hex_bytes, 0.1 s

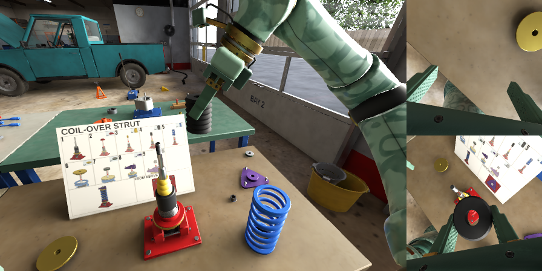R -8 123 333, -51 85 12, 22 0 98, 48. L -394 376 83, 0 100 0, 60 0 80, 110. Base. Head -33 30. Camera 514, 0 50 87, 100 0 0

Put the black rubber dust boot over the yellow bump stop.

8407D882D80080080095E800800800800800800000800800800800800
